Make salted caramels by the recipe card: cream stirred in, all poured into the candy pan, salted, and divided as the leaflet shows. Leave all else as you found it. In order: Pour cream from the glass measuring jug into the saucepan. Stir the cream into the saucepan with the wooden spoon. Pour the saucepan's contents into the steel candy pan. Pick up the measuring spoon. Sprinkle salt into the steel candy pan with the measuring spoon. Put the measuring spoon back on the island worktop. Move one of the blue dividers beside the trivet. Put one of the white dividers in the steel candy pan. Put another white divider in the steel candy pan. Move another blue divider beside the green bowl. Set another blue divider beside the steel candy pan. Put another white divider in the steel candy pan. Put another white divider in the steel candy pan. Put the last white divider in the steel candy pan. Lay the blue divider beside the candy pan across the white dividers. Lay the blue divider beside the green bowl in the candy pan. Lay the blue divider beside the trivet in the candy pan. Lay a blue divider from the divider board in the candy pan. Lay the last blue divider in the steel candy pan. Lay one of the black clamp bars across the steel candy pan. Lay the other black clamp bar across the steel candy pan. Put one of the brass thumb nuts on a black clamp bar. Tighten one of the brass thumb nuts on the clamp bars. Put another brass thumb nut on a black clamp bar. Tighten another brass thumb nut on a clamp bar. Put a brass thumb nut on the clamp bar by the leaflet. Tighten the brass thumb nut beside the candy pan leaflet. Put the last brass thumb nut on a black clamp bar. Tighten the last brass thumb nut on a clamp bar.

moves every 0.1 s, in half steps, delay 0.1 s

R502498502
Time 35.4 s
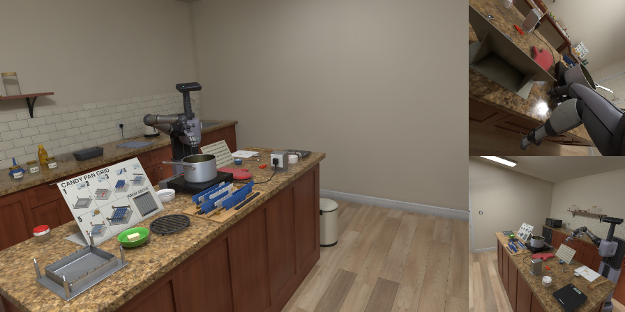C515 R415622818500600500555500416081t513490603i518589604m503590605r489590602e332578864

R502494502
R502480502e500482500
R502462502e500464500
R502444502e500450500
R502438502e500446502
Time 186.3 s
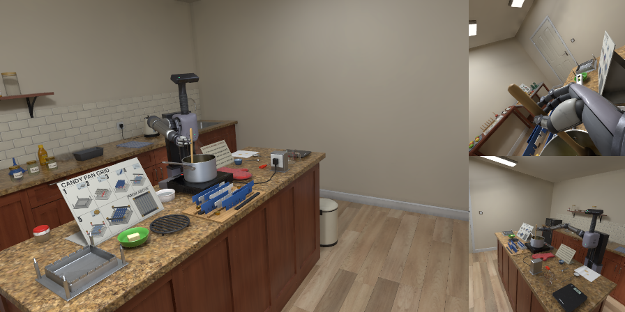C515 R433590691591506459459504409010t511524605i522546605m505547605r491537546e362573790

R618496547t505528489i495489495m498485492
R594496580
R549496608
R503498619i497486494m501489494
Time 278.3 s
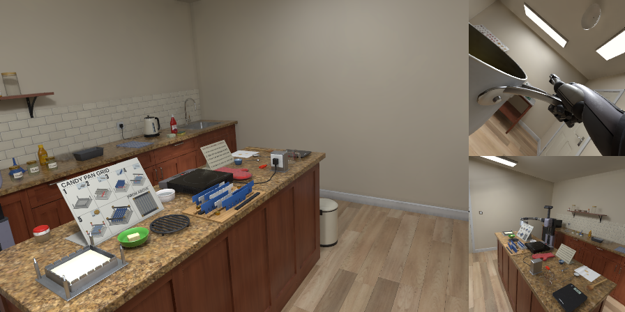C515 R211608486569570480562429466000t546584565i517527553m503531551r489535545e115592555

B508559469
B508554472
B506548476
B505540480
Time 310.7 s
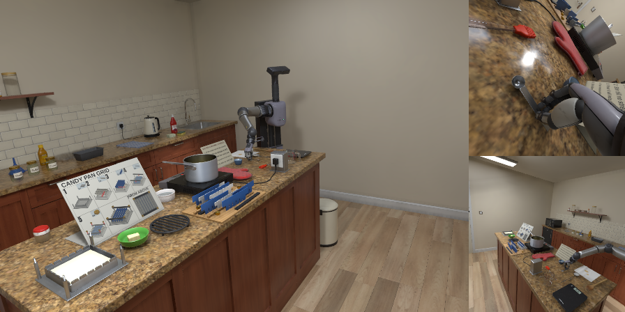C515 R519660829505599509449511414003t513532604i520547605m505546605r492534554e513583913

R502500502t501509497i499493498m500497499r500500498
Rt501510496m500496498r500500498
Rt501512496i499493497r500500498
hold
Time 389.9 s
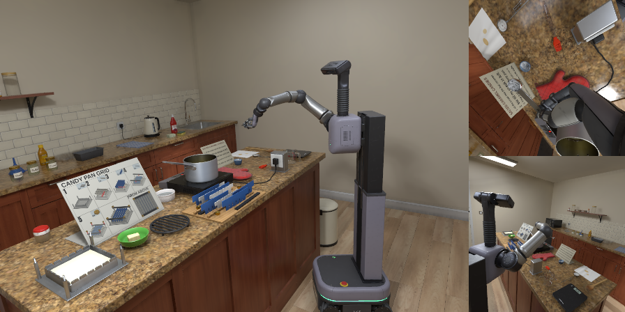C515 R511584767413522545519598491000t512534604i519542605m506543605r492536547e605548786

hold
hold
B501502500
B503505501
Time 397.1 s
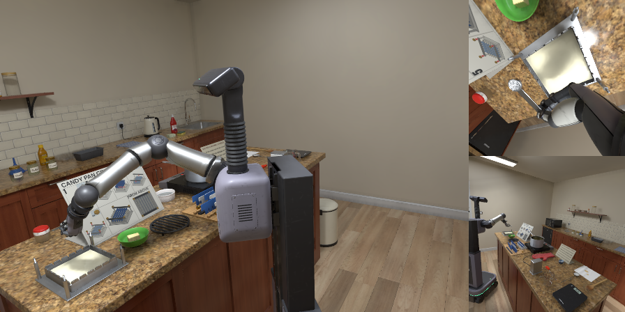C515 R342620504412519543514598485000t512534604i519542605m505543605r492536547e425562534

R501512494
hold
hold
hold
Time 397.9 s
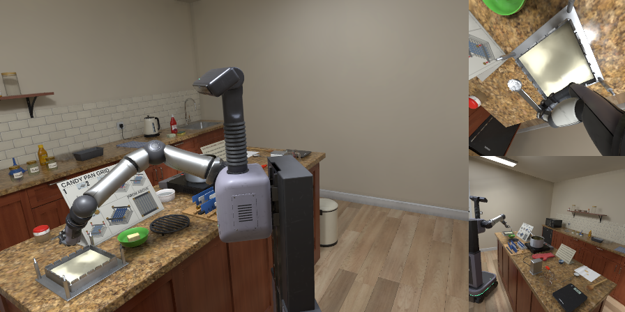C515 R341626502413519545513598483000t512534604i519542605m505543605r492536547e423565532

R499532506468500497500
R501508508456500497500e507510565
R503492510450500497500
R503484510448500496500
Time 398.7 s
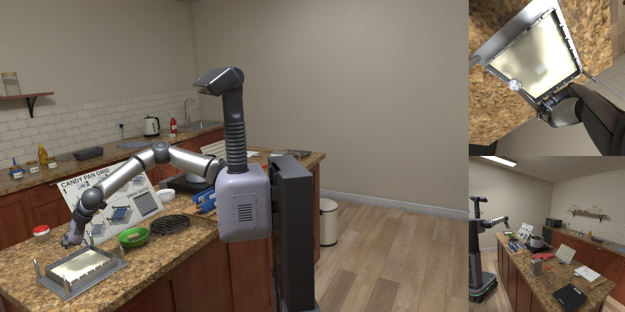C515 R340631505414542530516578439000t512534604i519542605m505543605r492536547e426570550

R475488471468498497500
R466488458478500500500
R465492452484500500500
R467492452486500499500
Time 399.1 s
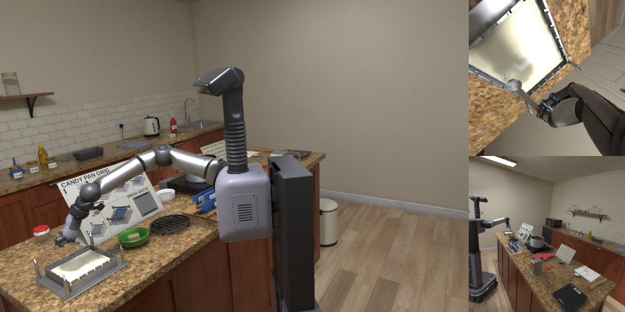C515 R336630501415549520518562424000t512534604i519542605m505543605r492536547e425574551

R471492455486500499500
R481490454484500498500e487526472
R497490453482500500500
R521492458482500500500
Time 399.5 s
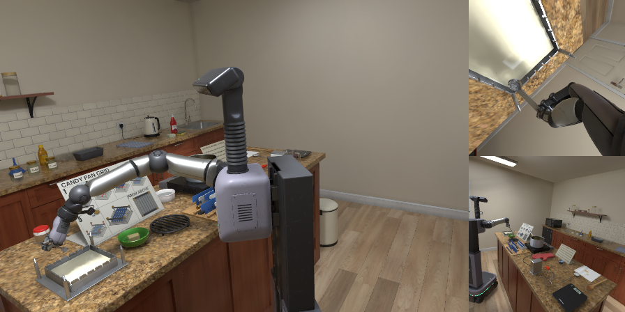C515 R331629493416552516518554418000t512534604i519542605m505543605r492536547e422578545

R537492470484500500500
R547492493484500500500
R547492513484498498500
R541492534484498498500
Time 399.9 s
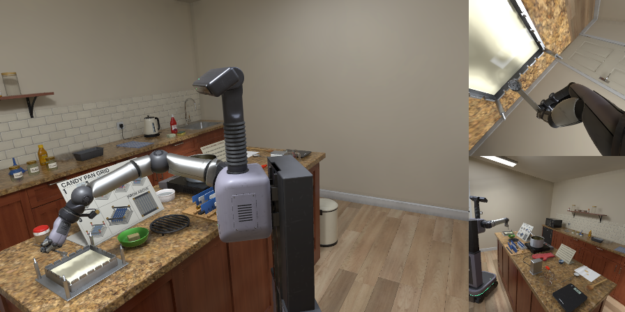C515 R335628487416553510518545413000t512534604i519542605m505543605r492536547e423577547

R536494544484500498500
R533494548484500498500
R533494548484500498500
R533492548486500499500
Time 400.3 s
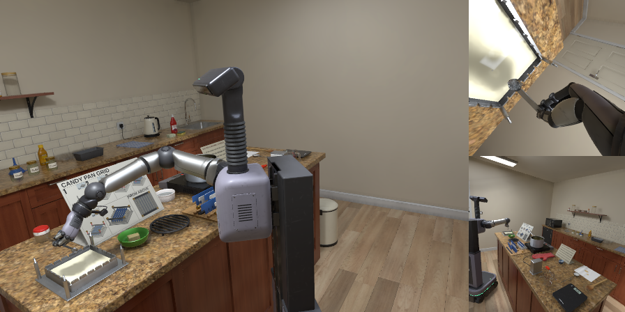C515 R342627494416555504519536409000t512534604i519542605m505543605r492536547e428577559

R533492546486500499500
R541492532480500498500
R546494517476500497500
R549494497472500497500
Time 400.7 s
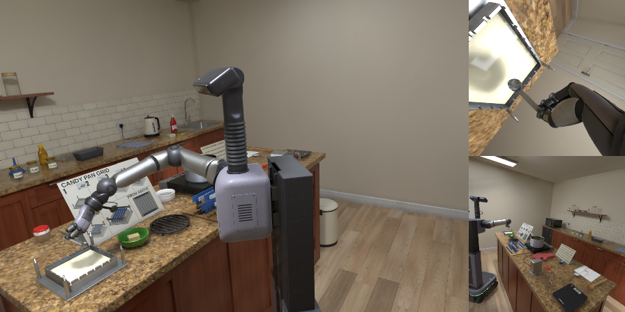C515 R348626502417556499519526405000t512534604i519542605m505543605r492536547e435579570

R544494485470500499500
R524496480466500498500
R504498482464498496500
R487500487462498496500
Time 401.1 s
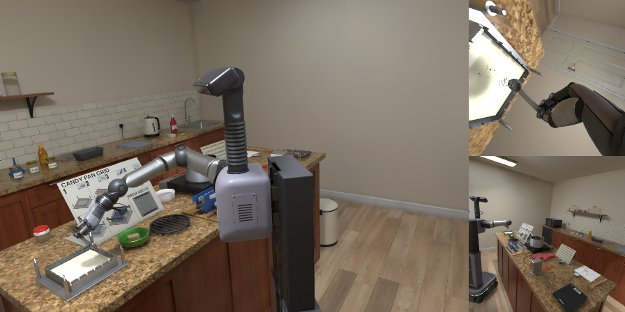C515 R355625500418555488519508402000t512534604i519542605m505543605r492536547e440583576

R479500488462500496500
R477500488464500498500
R477500488464500498500
R479500488462500498500
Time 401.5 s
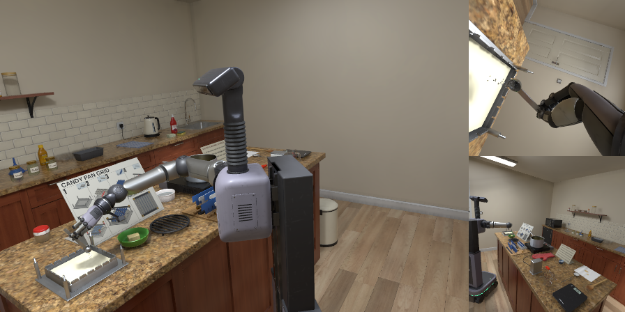C515 R352625498419554475520485403000t512534604i519542605m505543605r492536547e440594576

R479500488462500498500
R479500488462500498500
R477500488464500498500
R479502488466500498500
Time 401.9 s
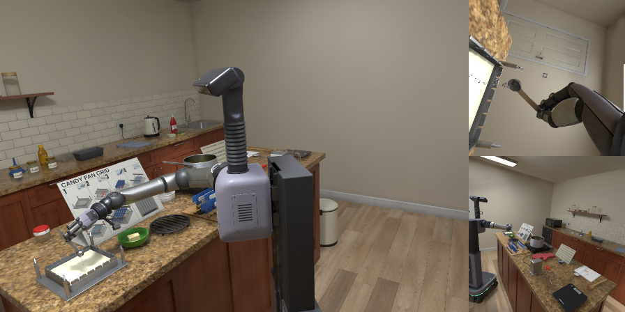C515 R348625496420548463519462409000t512534604i519542605m505543605r492536547e439607573

R483502490470500499500
R489500493478502498500
R492498495486502499500
R498498496
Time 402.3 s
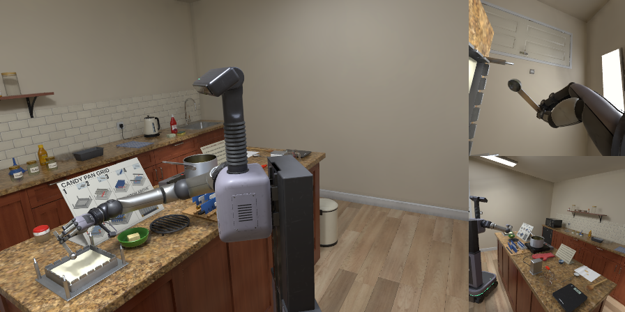C515 R344625494421541455518445418000t512534604i519542605m505543605r492536547e438616568

R500498496496500502500
hold
R502498498500500500500
hold
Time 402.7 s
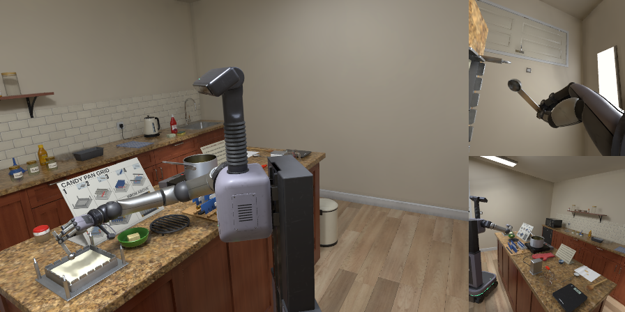C515 R344625494421539454518442420000t512534604i519542605m505543605r492536547e438618567

hold
hold
hold
hold
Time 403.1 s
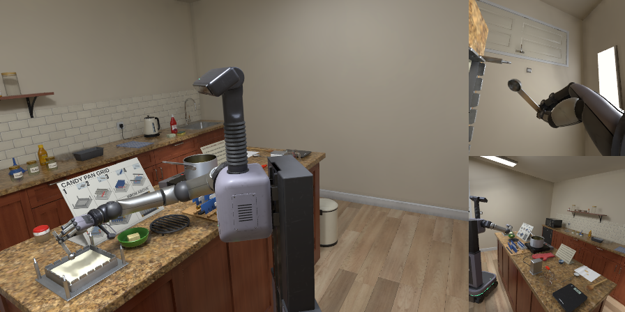C515 R344625494421540454518443420000t512534604i519542605m505543605r492536547e438617568

hold
R503460506
R508424519
R517410546
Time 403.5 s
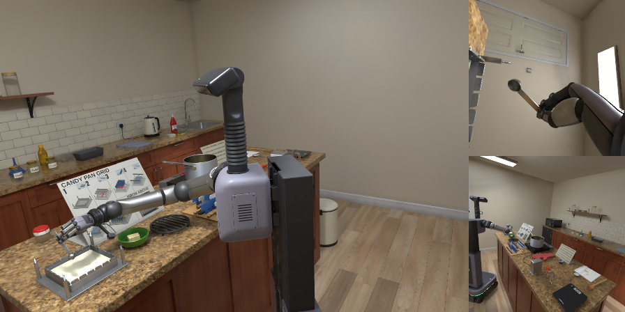C515 R344624494421540454518443420000t512534604i519542605m505543605r492536547e438616568

R527426571
R531442590
R532452598
R534458600
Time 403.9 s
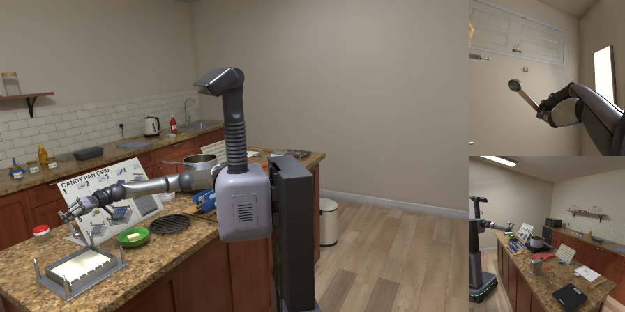C515 R348610505421540454518443420000t512534604i519542605m505543605r492536547e443608577

R533460602
R533460602
R533458602
R533460602
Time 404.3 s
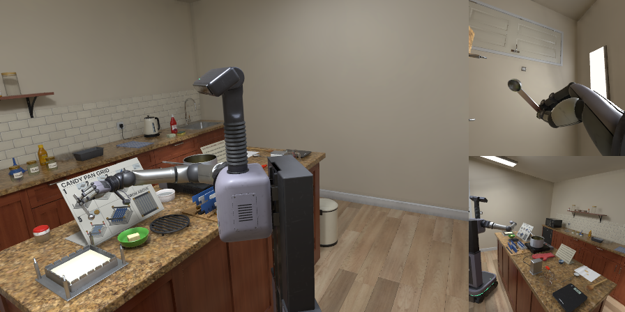C515 R353603524421540454518443420000t512534604i519542605m505543605r492536547e452603585

R530462596
R521474565
R511486529
hold
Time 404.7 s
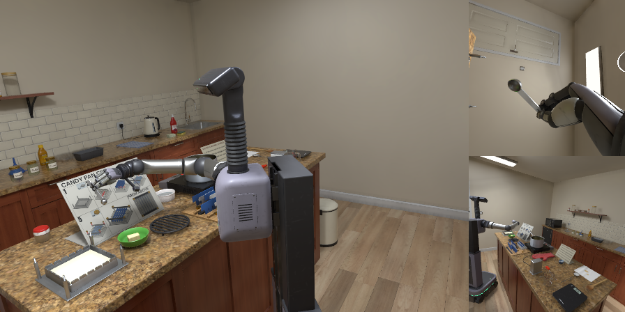C515 R358596541421540454518443420000t512534604i519542605m505543605r492536547e460598589

hold
hold
hold
hold
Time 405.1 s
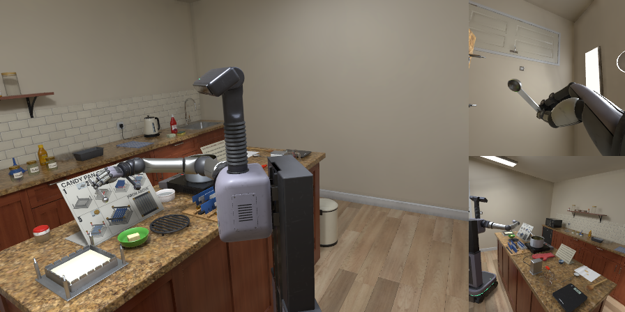C515 R359596542421540454518443420000t512534604i519542605m505543605r492536547e460598589

hold
R498500498
hold
hold
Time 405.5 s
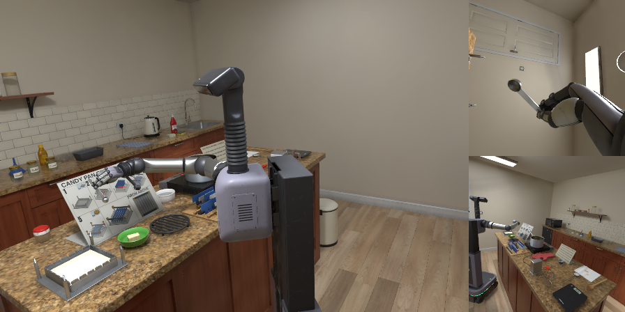C515 R359596542421540454518443420000t512534604i519542605m505543605r492536547e460598589

hold
hold
B499499500
B495495502
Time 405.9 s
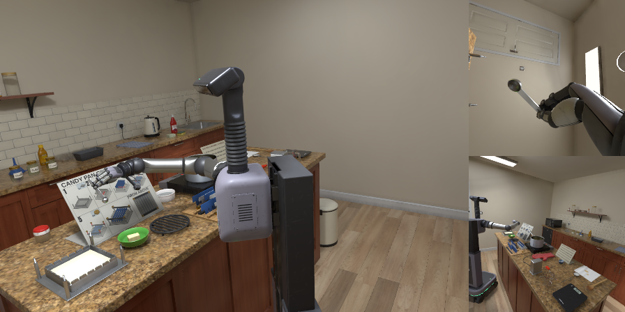C515 R358596542421540454518443420000t512534604i519542605m505543605r492536547e460598589

B490490504
B484485505
B479481507
B474476509
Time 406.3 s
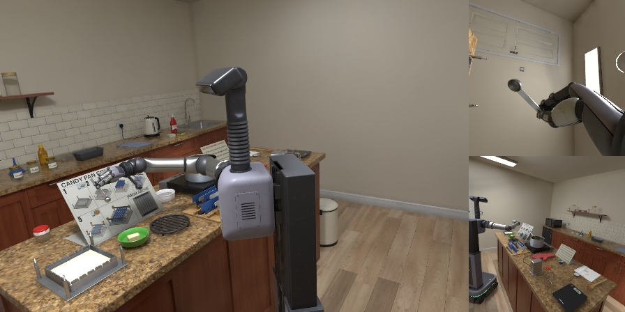C515 R361596545421540453519443420000t512534604i519542605m505543605r492536547e463598593

B469471510
B465467512
B462463513
B458460514
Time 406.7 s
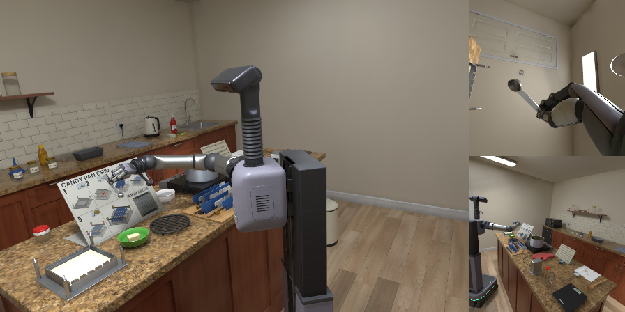C515 R371596554423540451521443421000t512534604i519542605m505543605r492536547e471598605

B455457515
B453455516
B451453517
R502498498 B449451518
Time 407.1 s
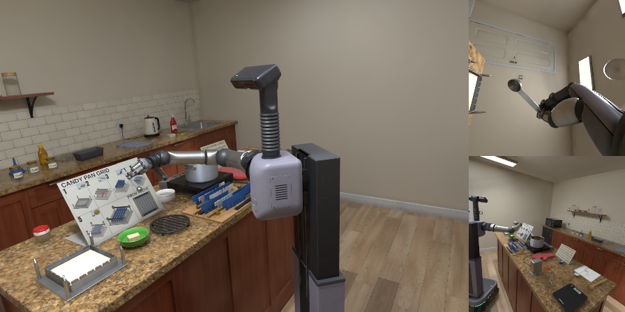C515 R386596568425540447525443422000t512534604i519542605m505543605r492536547e483598623

B448450518
B448450518
B448451517
B449451517
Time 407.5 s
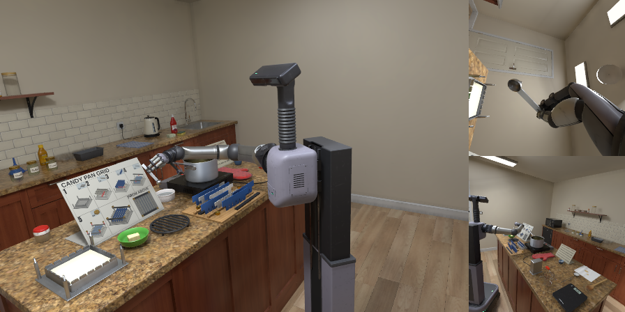C515 R402596585428540443529443423000t512534604i519542605m505543605r492536547e496598645

B450452517
B452454517
B455457516
B458460514
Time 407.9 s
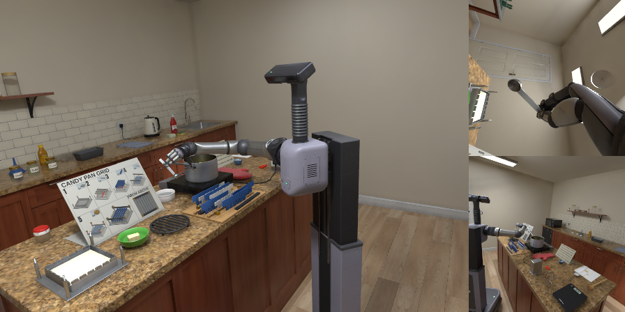C515 R417596602431540439533443425000t512534604i519542605m505543605r492536547e508598667

B461463513
B465467512
B469471511
B474475509
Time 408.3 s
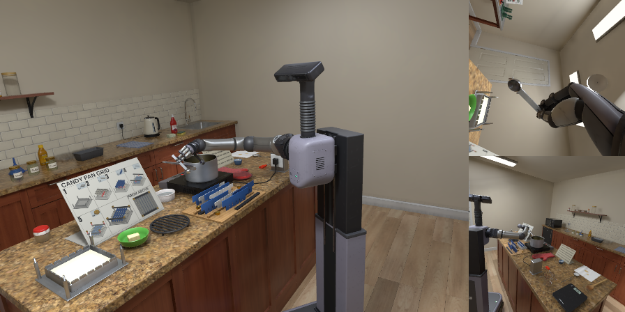C515 R428596616434540437536443426000t512534604i519542605m505543605r492536547e516598685

B479480507
B484485505
B489490504
B494495502
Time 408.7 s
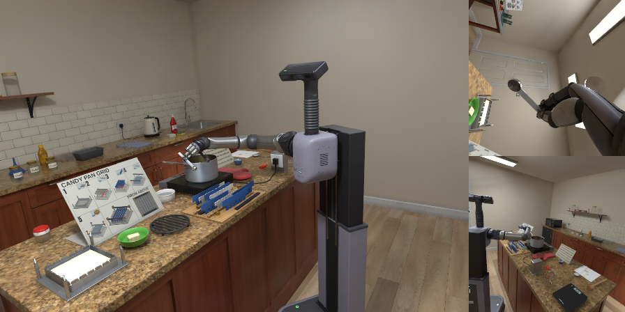C515 R434596624435540435538443427000t512534604i519542605m505543605r492536547e520598695

B497498501
Rt505531482i495482490 B494497502
B487493503
B480490505
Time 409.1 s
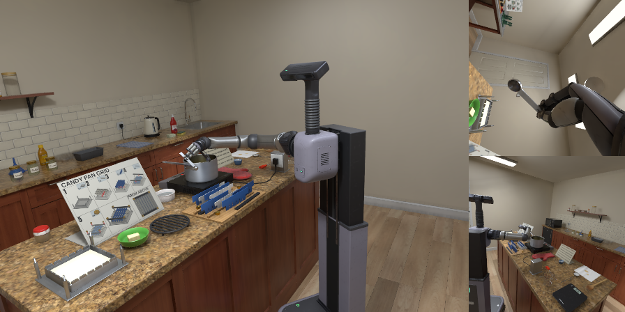C515 R435596625435540435538443427000t512534604i519542605m505543605r492536547e521598697

B474486507
B468483509
B462480510
B457478512
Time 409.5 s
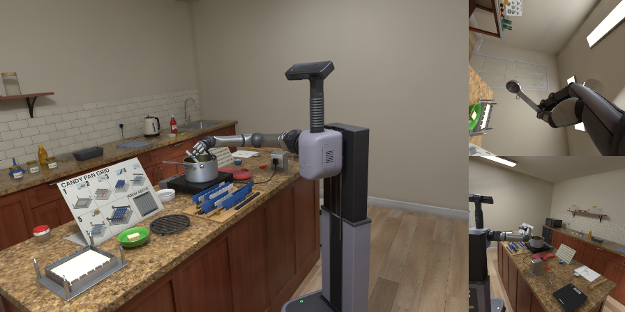C515 R443596631437540434539443428000t511534604i520541605m505543606r492536547e528598705

B453475513
B449473514
B445471515
B442469516
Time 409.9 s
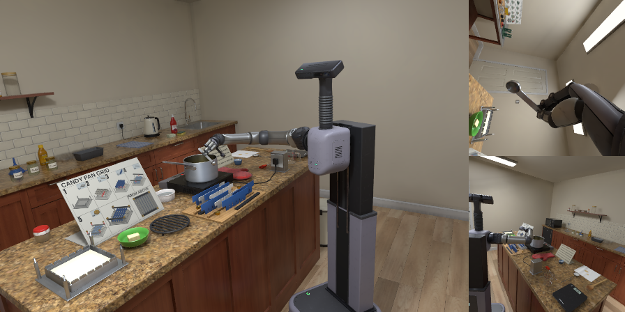C515 R457596642439540431542443430000t511534604i520541605m505543606r492536547e539598719

B439467517
B438467517
B437466517
B436466517
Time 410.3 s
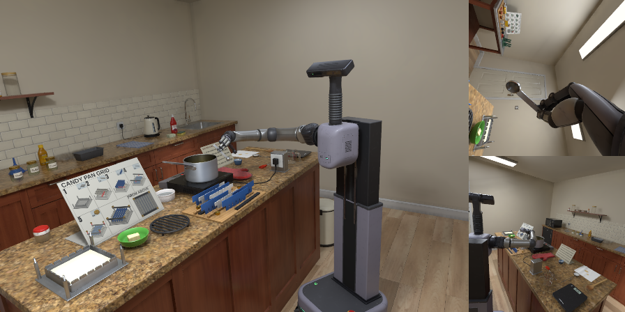C515 R476596658443540428546443432000t511534604i520541605m505543606r492536547e553598738

B436466517
B438467517
B440468517
B442469516
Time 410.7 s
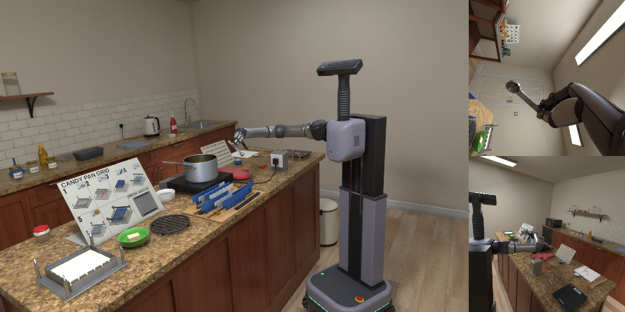C515 R494596675447540425549443434000t511534604i520541605m505543606r492536547e567598759

B445470515
B448472514
B452475513
Rt507531482i494482490m498483489 B457477512
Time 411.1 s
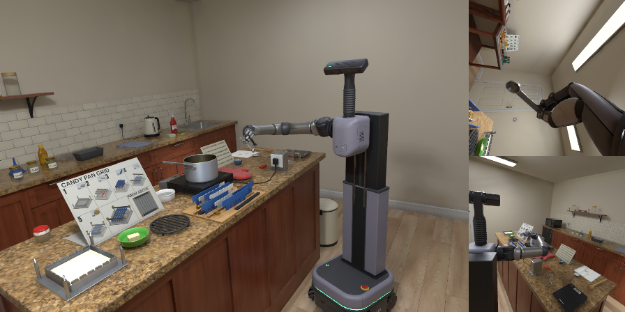C515 R510596691450540423552443437000t511534604i520541605m505543606r492536547e579598779

B462480511
B467483509
B473486507
B480490505
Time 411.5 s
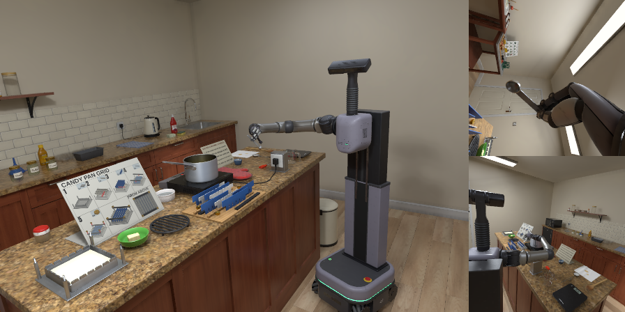C515 R520596703453540421554443439000t512534604i520541605m506543606r492536547e586598792

B487493504
B493496502
hold
hold
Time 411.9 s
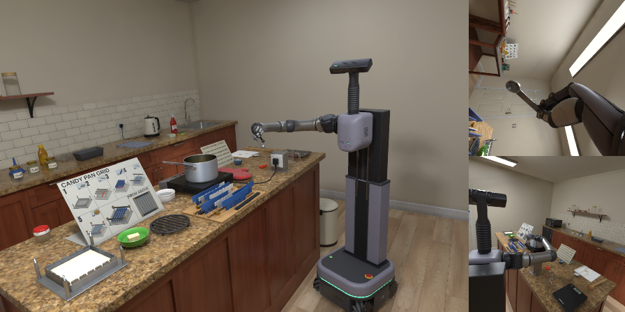C515 R524596707454540421555443439000t512534604i520541605m506543606r492536547e589598798

hold
hold
hold
R506510543507512489500
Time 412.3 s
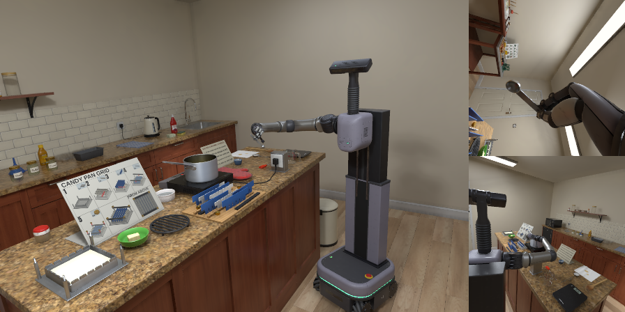C515 R523596707454540421555443439000t512534604i520541605m506543606r492536547e589598798

R507522583515522475500
R508530615520530468500
R509532622518532466500
R509534622520532466500
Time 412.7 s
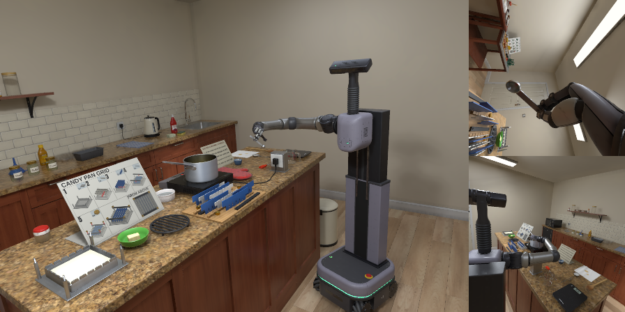C515 R524600719451551429541442430000t512534604i520541605m506543606r492536547e596593806

R507534619520532466500
R505534619520532466500
R505536619520532466500e557454528
R506538617520532466500e548452519
